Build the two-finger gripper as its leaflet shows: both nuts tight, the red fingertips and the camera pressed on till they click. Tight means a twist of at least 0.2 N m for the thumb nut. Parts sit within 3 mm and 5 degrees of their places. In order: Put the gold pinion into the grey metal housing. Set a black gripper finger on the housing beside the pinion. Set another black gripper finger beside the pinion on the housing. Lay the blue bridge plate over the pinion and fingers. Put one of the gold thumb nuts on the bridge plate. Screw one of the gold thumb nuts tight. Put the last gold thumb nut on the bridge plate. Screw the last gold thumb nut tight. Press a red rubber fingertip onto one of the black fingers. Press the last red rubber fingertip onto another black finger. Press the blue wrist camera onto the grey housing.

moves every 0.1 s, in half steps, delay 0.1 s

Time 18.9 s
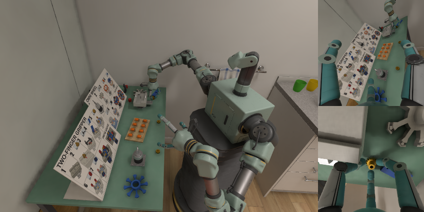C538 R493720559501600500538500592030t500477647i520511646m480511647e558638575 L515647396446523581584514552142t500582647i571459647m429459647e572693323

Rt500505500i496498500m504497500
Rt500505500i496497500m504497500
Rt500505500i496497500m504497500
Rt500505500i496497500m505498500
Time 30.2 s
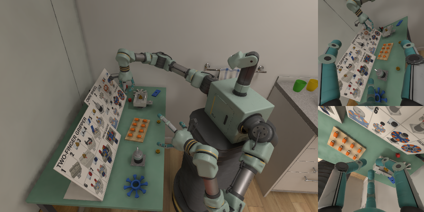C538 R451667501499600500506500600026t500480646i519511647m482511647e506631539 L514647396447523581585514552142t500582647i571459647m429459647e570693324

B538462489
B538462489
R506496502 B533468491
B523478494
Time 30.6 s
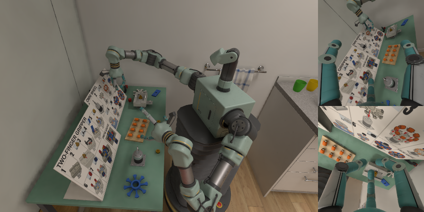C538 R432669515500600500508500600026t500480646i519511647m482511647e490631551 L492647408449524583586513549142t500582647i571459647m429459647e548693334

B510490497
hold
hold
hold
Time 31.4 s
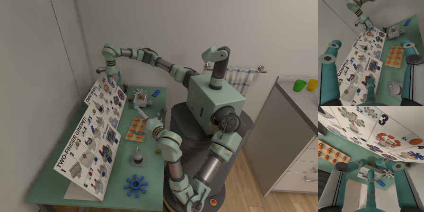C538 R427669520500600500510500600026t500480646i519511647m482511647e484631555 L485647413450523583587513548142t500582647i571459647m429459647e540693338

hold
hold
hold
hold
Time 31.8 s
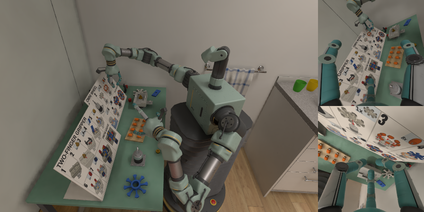C538 R427668520500600500509500600026t500480646i519511647m482511647e484631556 L486647413450523583587514548142t500582647i571459647m429459647e540693338

R505502514502500502500
R508508533504500506500
R513522571507500512500
R517534603511500517500
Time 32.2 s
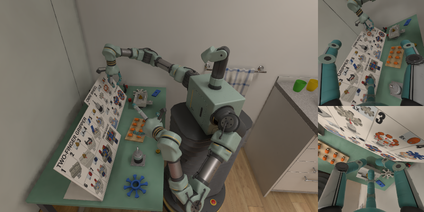C538 R427669522499600500510500600026t500480646i519511647m482511647e486631557 L485647413450523583587513548142t500582647i571459647m429459647e540693338

R521542625516500523500
R521542629518500527500
R521542629520500529500
R521542627520500531500
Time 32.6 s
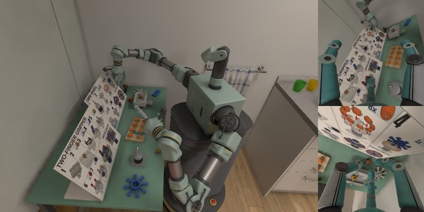C538 R429676543486599509510492599026t500480646i519511647m482511647e498637571 L486647413450523583587514548142t500582647i571459647m429459647e540693338

R521542627520500529500
R521542625518500527500
R518536609516500521500
R514528589511500517500
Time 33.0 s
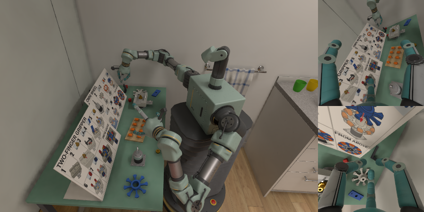C538 R432685567469593521512482598026t500480646i519511647m482511647e515642582 L486647413450523583587514548142t500582647i571459647m429459647e540693338

R510518561509500511500
R509510539
R505504518
hold
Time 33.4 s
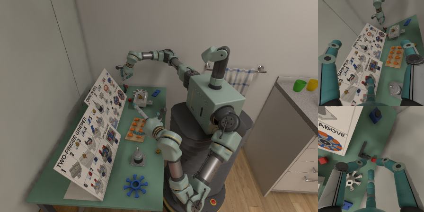C538 R434689581461588526514477596026t500480646i519511647m482511647e524643586 L486647413450523583587514548142t500582647i571459647m429459647e540693338

hold
hold
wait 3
R496508502493500490500t500494500i504503500m495503500
R491520509486500479500
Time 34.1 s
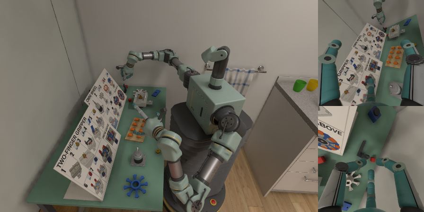C538 R434690582461588526514477596026t500480646i519511647m482511647e524643586 L486647413450523583587514548142t500582647i571459647m429459647e540693338

R483534513475500466500i504502500
R481542513471500456500m498501500
R483550511469500454500
R487558511471500458500
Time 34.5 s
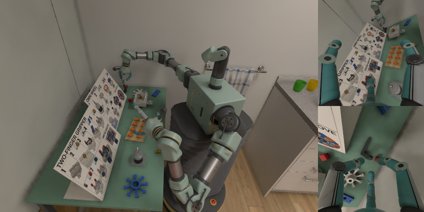C538 R431697584482598512510490599037t500474646i523513647m477513647e514643582 L485647413450523583587514548142t500582647i571459647m429459647e540693338

R494564506478500470500
R502570504
R510566501
R516556501
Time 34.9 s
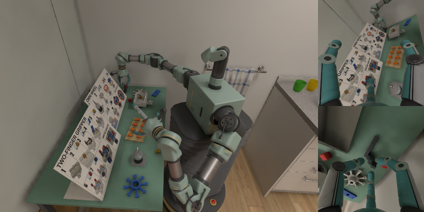C538 R430709584500600500509500600037t500474646i523513647m477513647e500646573 L485647413450523583587514548142t500582647i571459647m429459647e540693338

R514538499
R512524497
R506512498
hold
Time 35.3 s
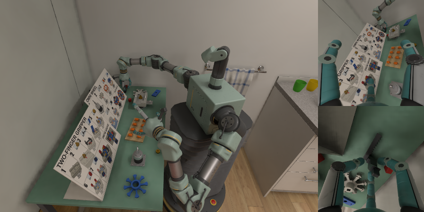C538 R432717585499600500509500600037t500474646i523513647m477513647e502649574 L486647413450523583587514548142t500582647i571459647m429459647e540693338

hold
hold
Rt500504500i495497500m504497500
hold
Rt500504500m504497500
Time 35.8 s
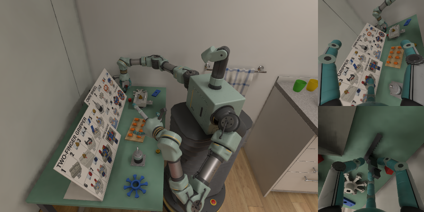C538 R432717584499600500509500600033t500475646i521512647m479512647e502650574 L486647413450523583587514548142t500582647i571459647m429459647e540693338

Rt500504500i495497500m504497500
Rt500504500i495497500m504498500
Rt500504500i495497500m505498500
Rt500504501i495497500m505498500
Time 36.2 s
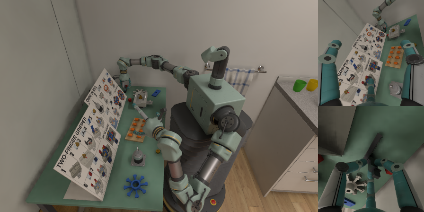C538 R432717584499600500509500600021t500481646i516509647m483509647e502650574 L486647413450523583587514548142t500582647i571459647m429459647e540693338

Rt500504501i495497500m505497500
Rt500505500i499500499m500500499
Rt500506499m500500499
Rt500506500m500501499
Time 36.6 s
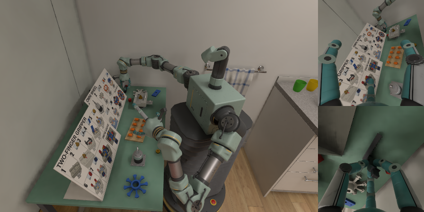C538 R432717585499600500509500600015t500485647i514507648m485508647e502650574 L486647413450523583587514548142t500582647i571459647m429459647e540693338

Rt500503500
Rt500501499i494496498m505497498
Rt500504497i490494495m510494495
Rt500505496i489494494m511494494
Ri490496495m510496495
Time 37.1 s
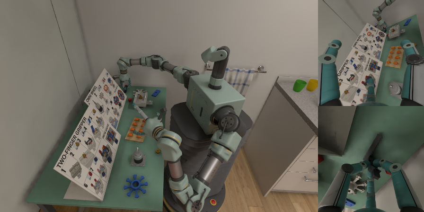C538 R432717584499600500509500600013t500489647i513507647m485508646e502650574 L486647413450523583587514548142t500582647i571459647m429459647e540693338

hold
Rm510497496
Ri490496495
Rt500506497i489496495
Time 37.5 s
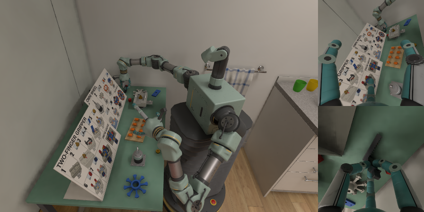C538 R432717584499600500509500600011t500489645i512506646m486507646e502650574 L486647413450523583587514548142t500582647i571459647m429459647e540693338

R504492498m511496495
R504476498
R504458498
R506440496500506500500
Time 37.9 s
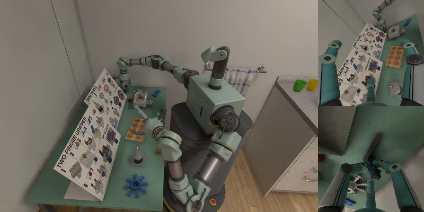C538 R432717584499600500509500600011t500489645i512506646m486507646e502649574 L485647413450523583587514548142t500582647i571459647m429459647e540693338

R507428491500512500500
R509424489500516498500
R511424485500518498500
R516434475500526498500
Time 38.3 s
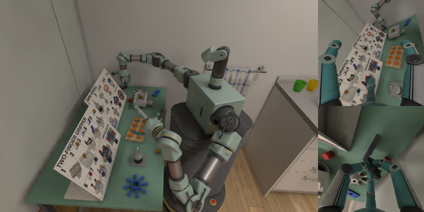C538 R433707584499600500514500599010t500490645i512506646m486507646e504645575 L486647413450523583587514548142t500582647i571459647m429459647e540693338

R523444462500534498500
R529450454500538498500
R534454447500544498500
R547460426502558496500i488496494m512497494
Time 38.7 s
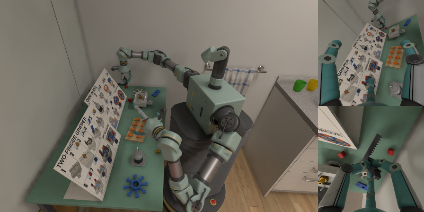C538 R435696579501600500530500595010t500490645i512506646m486507646e506643577 L485647413450523583587514548142t500582647i571459647m429459647e540693338

R559468403502574494500
R568474389502584494500
R570480387502588494500
R570482387504588494500
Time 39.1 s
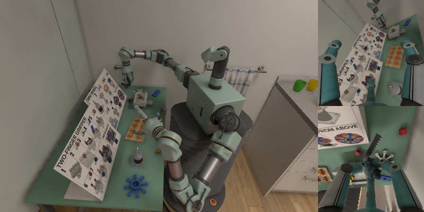C538 R445689563503600500569498573010t500490645i513506646m487507646e511642580 L486647413450523583587514548142t500582647i571459647m429459647e540693338

R572484383504588494500
R573484378504586494500
R573490378504578496500
R564500393504560496500
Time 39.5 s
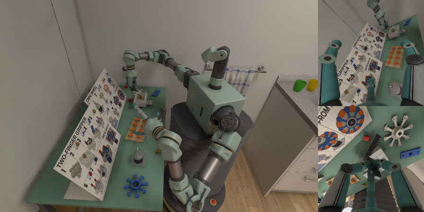C538 R458687542506600500596494526010t500490645i513506646m487507646e511643580 L486647413450523583587514548142t500582647i571459647m429459647e540693338

R552514416502540496500e473506486
R530522450500522496500t500505498i487497494e481506491
R515524479e494504496
R506514496 L504498500
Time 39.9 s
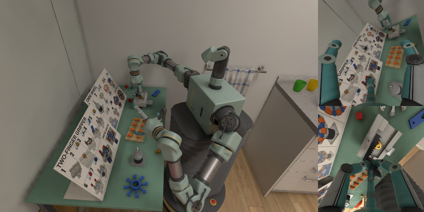C538 R468688526508600501600492497010t500490645i512506646m487507646e508643578 L485647413450523583587514548142t500582647i571459647m429459647e540693338

hold
R504498498
hold
hold
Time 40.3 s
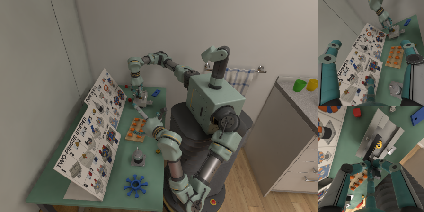C538 R468691526509600500599491496010t500490645i512507646m486507646e508644578 L486647413450523583587514548142t500582647i571459647m429459647e540693338

hold
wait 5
R502500498502500500500
R500504498504500500500
R498508498506500498500
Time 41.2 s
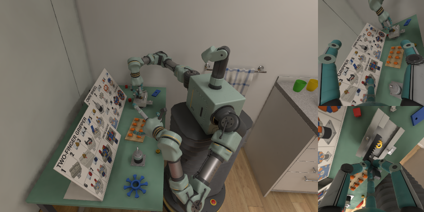C538 R468691526509600500599491496010t500490645i512507646m486507646e508644578 L486647413450523583587514548142t500582647i571459647m429459647e540693338

R496508498506500498500
R498510498
R500510498
R502510500
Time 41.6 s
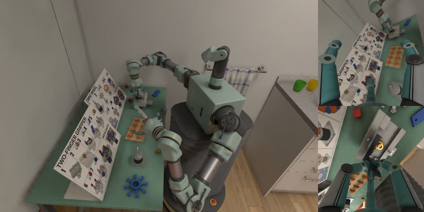C538 R467693525510599503599490495010t500490645i512507646m486507646e506644577 L486647413450523583587514548142t500582647i571459647m429459647e540693338

R504510500
R504510500
R504510498
R502510498
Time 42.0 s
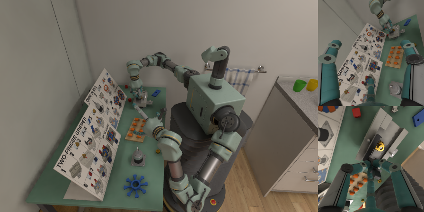C538 R467696526510599503599490495010t500490645i512507646m486507646e506645577 L486647413450523583587514548142t500582647i571459647m429459647e540693338

R500506498
R498504500500500502500
R500502500500500504500
R504504500501500508500t500504498i487497494m512497495
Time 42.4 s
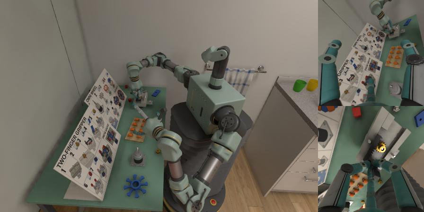C538 R467698526510599503599490495010t500490646i512507646m486507646e506646577 L486647413450523583587514548142t500582647i571459647m429459647e540693338

R506506498501500510500
R508508497501500510500
R508508497501500508500i487497494
R508506499501500508500
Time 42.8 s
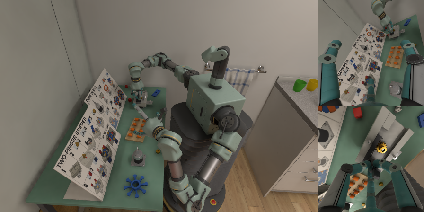C538 R467699526505600504600495495010t500490645i512507646m486508646e508646578 L486647413450523583587514548142t500582647i571459647m429459647e540693338

Rm513496494
R504500500
Rm512497494
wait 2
Rt500502499i492498496m508498497
Rt500501500i499500500m501500500
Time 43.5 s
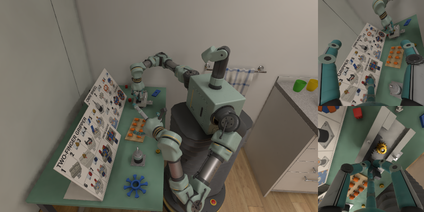C538 R468700526502600504600498495010t500490645i512507646m486508646e509646579 L486647413450523583587514548142t500582647i571459647m429459647e540693338

Rt500499500i501501500m499501500
Rt500497500i502501500m498501500
Rt500496500i503502500m497502500
Rt500491500i505503500m495503500
Rt500487501i509505500m491506500
Ri507504500m494504500
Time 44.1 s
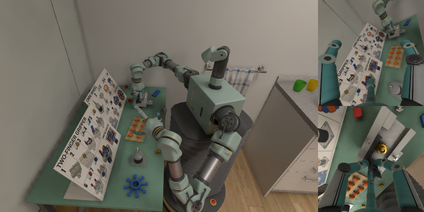C538 R468700526502600504600498495022t500483646i517510646m482510646e509646579 L486647413450523583587514548142t500582647i571459647m429459647e540693338

hold
Rt500497500
hold
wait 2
R502480504
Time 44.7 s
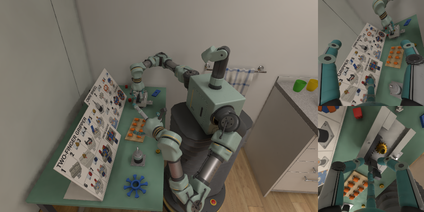C538 R468700526502600504600498495037t500474646i523513647m477514646e509646579 L486647413450523583587514548142t500582647i571459647m429459647e540693338

R503462508
R499442512502504502500
R497436512502506504500
R495442512502506504500
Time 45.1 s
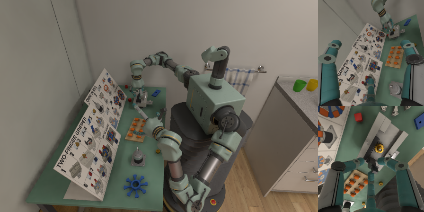C538 R467694527501600504600499494037t500473646i523513647m477514646e510645579 L486647413450523583587514548142t500582647i571459647m429459647e540693338

R497454510502504504500
R497462508502504504500
R496464506502504504500
R493466511502506506500
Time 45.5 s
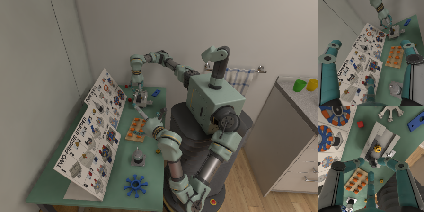C538 R466686529499600505600501491037t500473646i523513647m477514646e510643580 L486647413450523583587514548142t500582647i571459647m429459647e540693338

R487470515503508508500
R483474517503510508500
R481474519505512510500
R476468526505516512500
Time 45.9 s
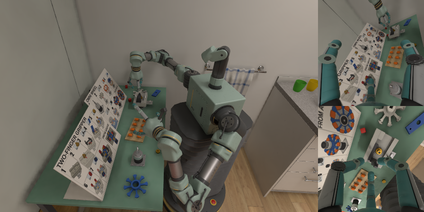C538 R463681532495600507599506486037t500473646i523513647m477514646e510642580 L486647413450523583587514548142t500582647i571459647m429459647e540693338

R466458535507520518500
R448442554508532527500
R431430571509544539500
R420424582507552548500
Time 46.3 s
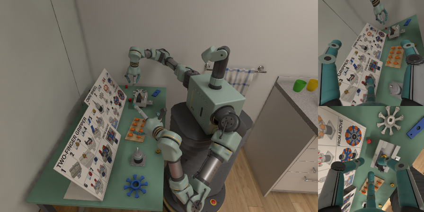C538 R455673540484598512594519472037t500473646i523513647m477514646e510640580 L486647413450523583587514548142t500582647i571459647m429459647e540693338

R418424584506554552500
R416422582502552554500
R416422582498550556500
R416422584496546554500
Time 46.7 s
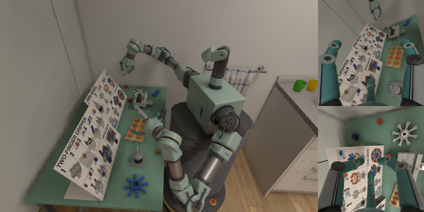C538 R439659556460589523570546445037t500473646i523513647m477514646e512639580 L486647413450523583587514548142t500582647i571459647m429459647e540693338

R418424584494540553500
R427432573493532545500
R440444558494522534500
R459460539498514522500
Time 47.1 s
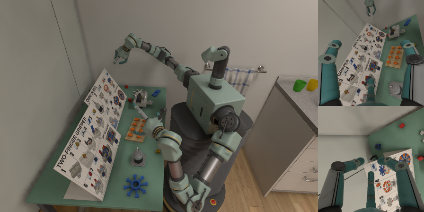C538 R424647570442575532538559429037t500473646i523513647m477514646e511639580 L486647413450523583587514548142t500582647i571459647m429459647e540693338

R474472524499508514500
R489484511
hold
hold
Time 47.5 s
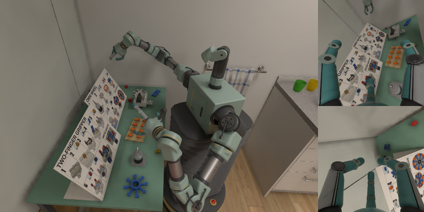C538 R419642575438571534530561427037t500473646i523513647m477514646e509638579 L486647413450523583587514548142t500582647i571459647m429459647e540693338

hold
hold
B498498506
B495494518
B491488531
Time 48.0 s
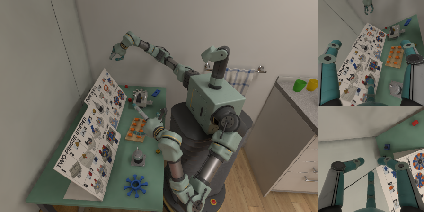C538 R417642574438571533531561427037t500473646i523513647m477514646e509638579 L486647412449523583586513549142t500582647i571459647m429459647e541693338

B487483543
B484479554
B482476564
B480473572
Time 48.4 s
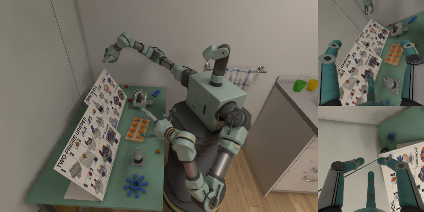C538 R406642560434571525540561432037t500473646i523513647m477514646e498638578 L495647409439523576579514560142t500582647i571459647m429459647e557693342

B478471577
B478469581
B478468582
B478469581
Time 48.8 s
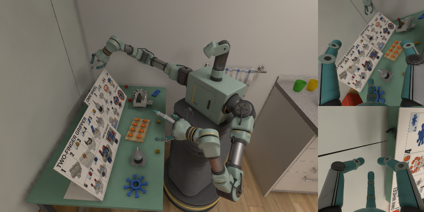C538 R391642533430571510554561442037t500473646i523513647m477514646e477638570 L511647405424523560564514576142t500582647i571459647m429459647e585693352

B478471577
B480473571
B482476564
B484480554
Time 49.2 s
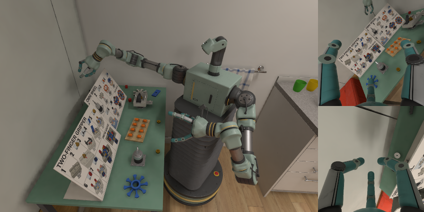C538 R382642504430571495565561455037t500473646i523513647m477514646e458638558 L527647405413523543546514588142t500582647i571459647m429459647e611693370

B487484543
B491488531
B495493518
hold
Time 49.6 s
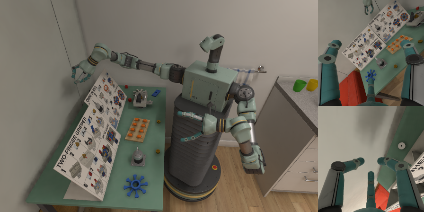C538 R380642490431571487569561462037t500473646i523513647m477514646e448638550 L535647406408523533537514592142t500582647i571459647m429459647e624693383

hold
hold
hold
hold
